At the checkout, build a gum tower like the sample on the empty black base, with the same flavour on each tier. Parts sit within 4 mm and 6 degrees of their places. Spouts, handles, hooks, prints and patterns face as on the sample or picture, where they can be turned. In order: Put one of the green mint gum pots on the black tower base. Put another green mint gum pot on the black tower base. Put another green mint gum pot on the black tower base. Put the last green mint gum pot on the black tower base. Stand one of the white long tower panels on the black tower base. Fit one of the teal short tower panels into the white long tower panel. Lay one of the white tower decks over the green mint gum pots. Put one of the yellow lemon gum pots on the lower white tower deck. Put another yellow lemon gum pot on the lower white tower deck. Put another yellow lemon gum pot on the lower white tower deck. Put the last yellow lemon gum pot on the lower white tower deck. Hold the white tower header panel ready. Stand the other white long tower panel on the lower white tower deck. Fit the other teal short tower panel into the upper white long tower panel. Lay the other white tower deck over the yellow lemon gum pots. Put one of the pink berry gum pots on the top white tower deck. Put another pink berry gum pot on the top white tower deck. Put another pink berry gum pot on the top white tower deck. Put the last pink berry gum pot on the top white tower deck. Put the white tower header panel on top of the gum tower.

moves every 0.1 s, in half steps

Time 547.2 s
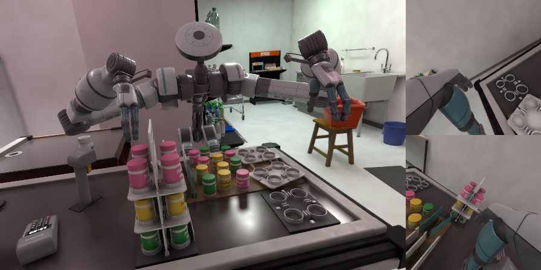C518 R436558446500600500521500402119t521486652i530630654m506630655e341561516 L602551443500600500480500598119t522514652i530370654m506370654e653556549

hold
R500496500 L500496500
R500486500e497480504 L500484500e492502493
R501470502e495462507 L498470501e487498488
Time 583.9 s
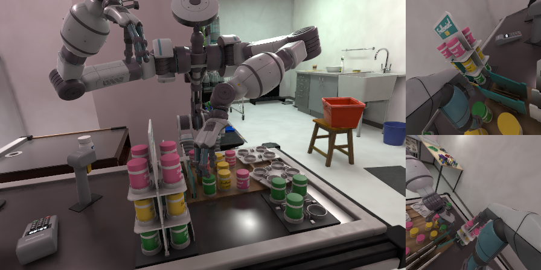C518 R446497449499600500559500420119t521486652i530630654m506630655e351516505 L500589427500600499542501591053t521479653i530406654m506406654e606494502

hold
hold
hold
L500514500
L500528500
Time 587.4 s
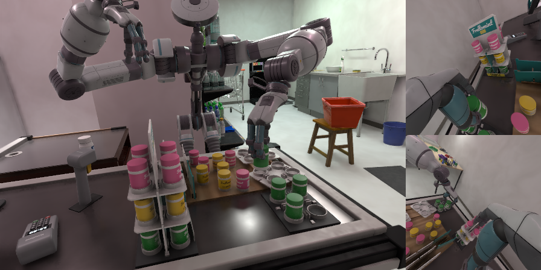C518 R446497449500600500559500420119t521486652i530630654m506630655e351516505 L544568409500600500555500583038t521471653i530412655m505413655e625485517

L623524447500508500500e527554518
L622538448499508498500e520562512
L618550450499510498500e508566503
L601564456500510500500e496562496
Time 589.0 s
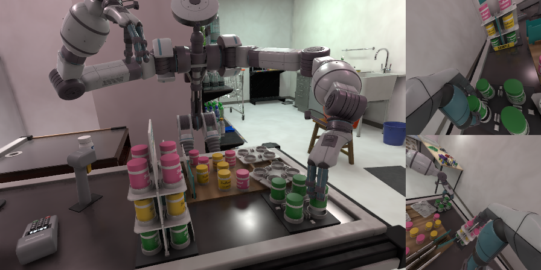C518 R446497449500600500559500420119t521486652i530630654m506630655e351515505 L579595394500600500563500577038t521471653i530412655m505413655e625512517

hold
L500508500498502501500
L501516502497504504500e501510502
L503522501
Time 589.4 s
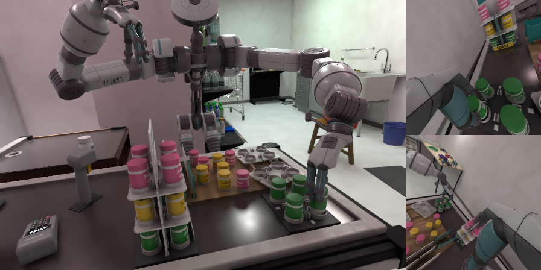C518 R446497449500600500559500420119t521486652i530630654m506630655e351515505 L579597394499600499565501576038t520471653i530413654m505413655e625514518

L503520501
L498520501
L498516501
L499508498
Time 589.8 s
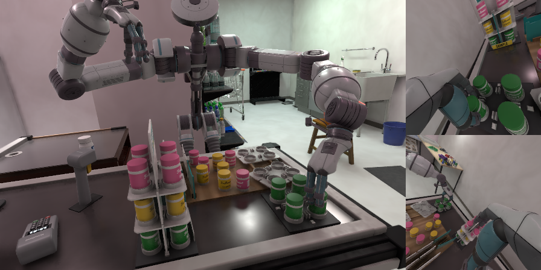C518 R446497449499600500559500420119t521486652i530630654m506630655e351515505 L579600394498600499565502576038t520471653i530413654m505413655e625516518

hold
L500500500
hold
Lt501491499i500505499m501504499
Lt500497500i500502500m500501500
Lt500501500i500499500m500499500
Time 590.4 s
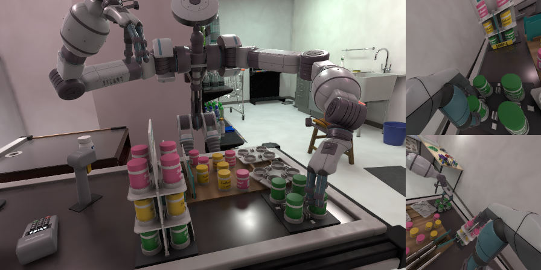C518 R446497449500600500559500420119t521486652i530630654m506630655e351515505 L579601394498600499565502576039t520472653i530412655m506413655e624516517

hold
Li500499500m500499500
Lt500501500i500499500m500499500
Lt500503500i500497500m500497500
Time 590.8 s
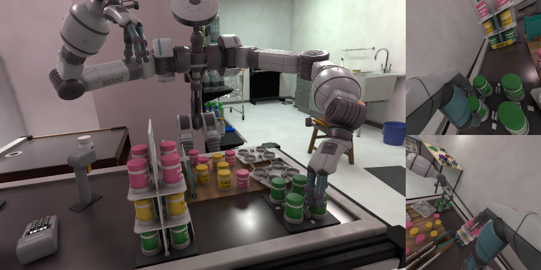C518 R446497449500600500559500420119t521486652i530630654m506630655e351515505 L579600394498600499565502576042t520473653i530411655m505411655e624516517

Lt500507500i500493500m500493500
L501498497t501505500i500495500m500494500
L501490497
L500480500
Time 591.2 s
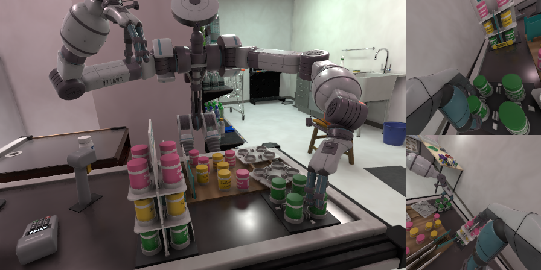C518 R446497449499600500559500420119t521486652i530630654m506630655e351515505 L579600394498600499565502576054t521479653i530405655m505405655e624516517

L500466500m501500500
L500458500
L500464500
L499478503
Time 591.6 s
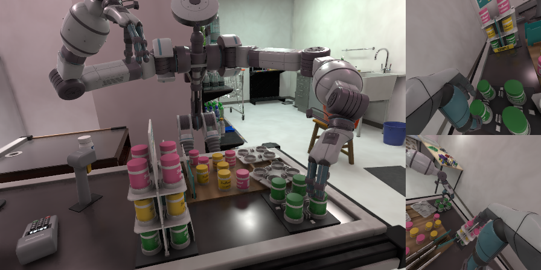C518 R446497449500600500559500420119t521486652i530630654m506630655e351515505 L579592394498600499565502576054t521479653i530405655m506405655e626512518

L500490500e502488499
hold
hold
hold
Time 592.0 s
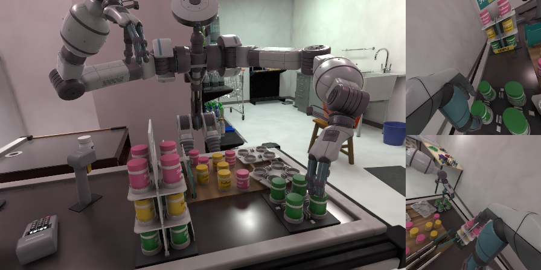C518 R446497449499600500559500420119t521486652i530630654m506630655e351516505 L579591394498600499565502576054t521479653i530405655m506405655e626511518

L491494509t500498500i499502500m500503500
L477490521500502500500t500494500i499505500m500506500
L452486542500506500500t500491500i500509500m500509500
L429486563500508500500t500489500i500510500m500510500e524474521
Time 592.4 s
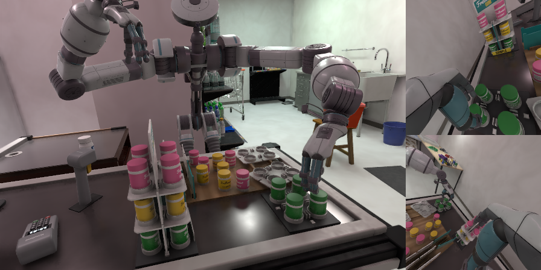C518 R446497449500600500559500420119t521486652i530630654m506630655e351516505 L574590398498600499566502575044t521474653i530410655m506410655e628509520

L410488579498514501500t500489500i500511500m500511500e525470523
L399488589499520503500t500490500i500511500m500511500e521476521
L395492593499522503500t500490500m500506499e516484514
L394492591501522502500t500497500i500506500m500506499e513486512
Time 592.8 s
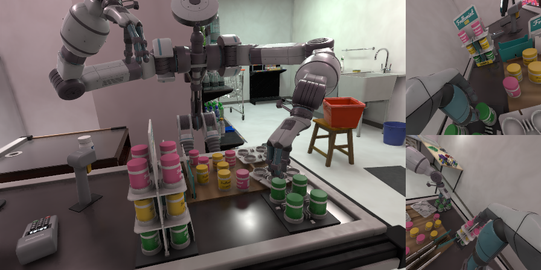C518 R446497449500600500559500420119t521486652i530630654m506630655e351516505 L557587413498600498573503568020t521463653i530422655m506422655e633503524

L394492591501522502500t500496500i500504500e504486503
L394490591502522504500t500498499i500502499m500501500e500488500
L395490593500524504500t501493498i500504498m500502499e496488496
L395492593499524503500t501500500i500501500m500499500
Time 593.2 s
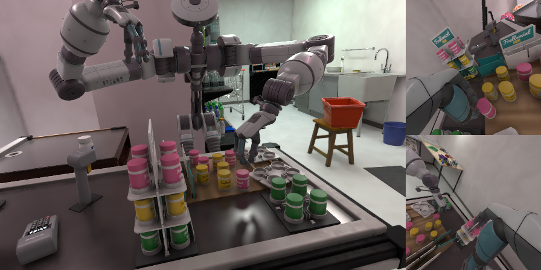C518 R446497449500600500559500420119t521486652i530630654m506630655e351516505 L532585434496600497584504554010t521457653i530427654m506426654e633500524

L394492591501522502500t500497500i500502500m500501500
L394492591501522502500t500494498i500504499m500502499e478492478
L394492591502522504500t501490497i500507498m500504499e473490473
L394492591502522504500t500503501i500498501m500499501e466490468
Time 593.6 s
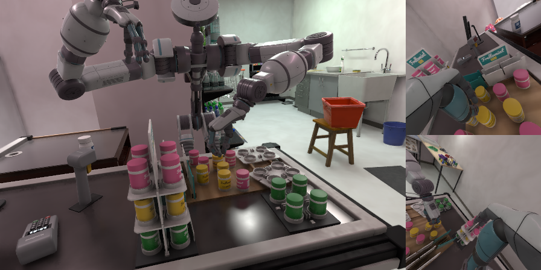C518 R446497449499600500559500420119t521486652i530630654m506630655e351515505 L510584453495600497591506540000t522451651i530432653m506428653e629498520

L395494593501522502500t500502501i500498501m500499501e459496462
L395492590499522503500t499506502i500495501e456496462
L399496589499522503500e451504460
L404498582501518502500e448504459
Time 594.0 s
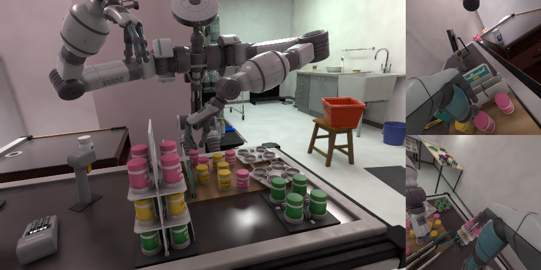C518 R446497449499600500559500420119t521486652i530630654m506630655e351516505 L488582471494600498597507525007t521455653i530428654m506427654e620497512

L419504570501512502500e450506462
L437508554501508502500e459512471
L461510533t500501500e476514483
L479512517e488508490
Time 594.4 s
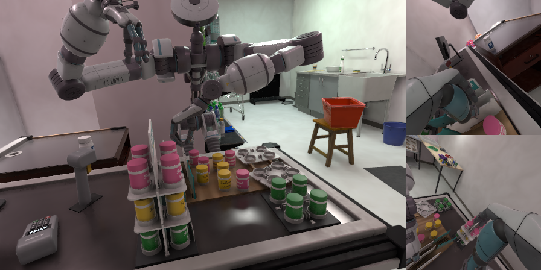C518 R446497449500600500559500420119t521486652i530630654m506630655e351515505 L475583482493600499598507519009t521456653i530427654m506427654e611499505

L495512507e496510497
Le500506500
hold
hold
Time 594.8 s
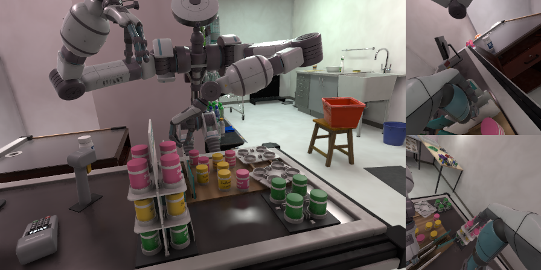C518 R446497449499600500559500420119t521486652i530630654m506630655e351516505 L474585484493600499598507519009t521457653i530427654m506427654e610500505

hold
L500510500
L501520502501500502500
L501524502
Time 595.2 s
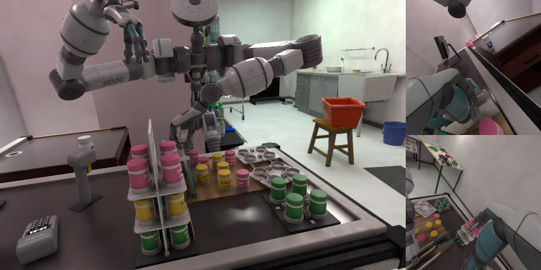C518 R446497449500600500559500420119t521486652i530630654m506630655e351516505 L473587484492600499598508519009t521457653i530427654m506427654e610501505

L502522499
L500520500
L501520502
L501516502
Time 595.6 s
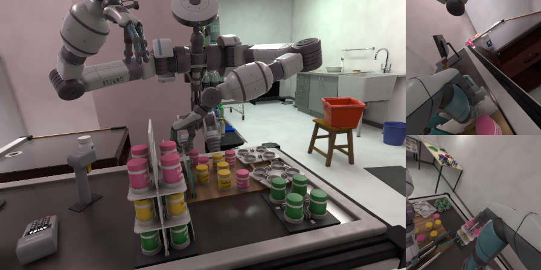C518 R446497449500600500559500420119t521486652i530630654m506630655e351516505 L474592484492600499598508519009t521457653i530427654m506427654e610505505

L503514501
L502508499
hold
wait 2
Lt500497500i500502500m500503500
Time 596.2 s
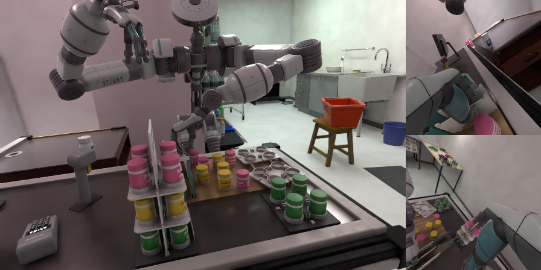C518 R446497449500600500559500420119t521486652i530630654m506630655e351516505 L474593484492600499598508519009t521457653i530427654m506427654e611506505

Lt500496500i500504500m500504500
Lt500496500m500504500
Lt500496500i500504500m500505500
Lt500501500i500504500m500502500
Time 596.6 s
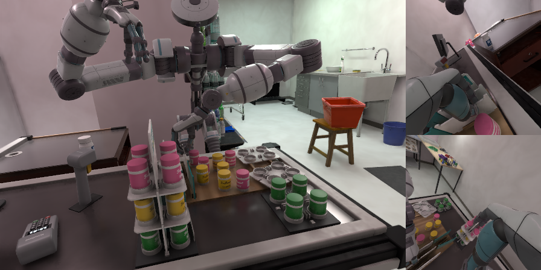C518 R446497449500600500559500420119t521486652i530630654m506630655e351516505 L474593484492600499598508519002t521453653i530431655m506432655e610506505

Lt500499500i500499500m499500500
Lt501494498i500502499m500501499
L500502500t501489497i500504498m500502499
Lt501488496i500507497m500504498
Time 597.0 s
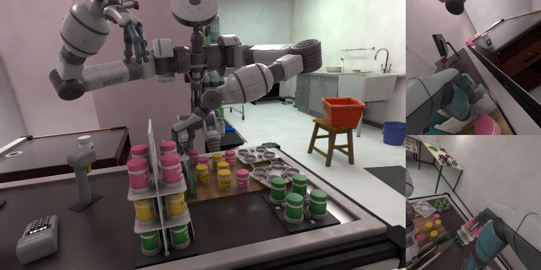C518 R446497449500600500559500420119t521486652i530630654m506630655e351516505 L474593484492600499598508519000t522452653i530431654m506431655e610506505

Lm500504498
L500494500e496488497
L500480500
L500458500
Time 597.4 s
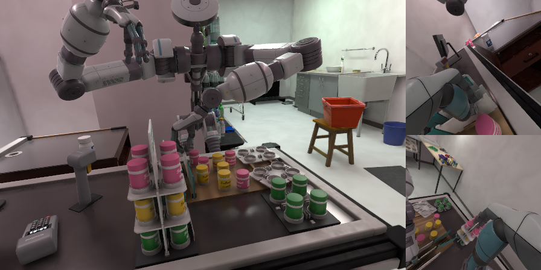C518 R446497449499600500559500420119t521486652i530630654m506630655e351516505 L474592484492600499598508519000t522452653i530432654m506432654e610504505

L502436499
L512416492
L527402478e523430520
L546402463
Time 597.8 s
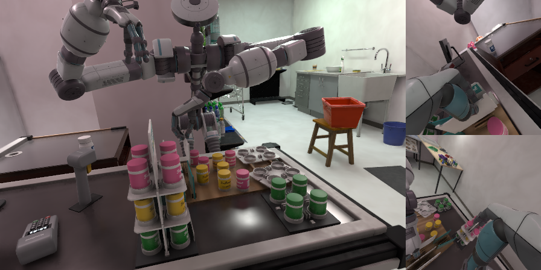C518 R446497449500600500559500420119t521486652i530630654m506630655e351516505 L478573481492600499598508519000t522452653i530432654m506432654e614494507

L567414446
L586436435502500499500
L598456424
L601476420e547518541
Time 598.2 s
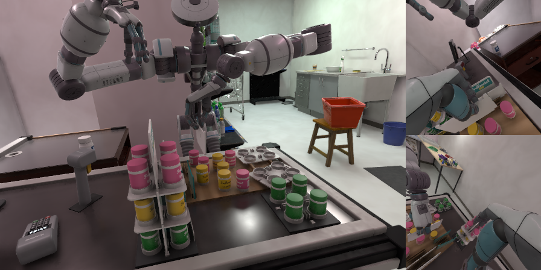C518 R446497449500600500559500420119t521486652i530630654m506630655e351516505 L493561470492600499598508519000t522452653i530432654m506432654e625490517

L603488419502502499500e544522538
L602494418e533524530
L605500418e526526525
L604498417e522522522
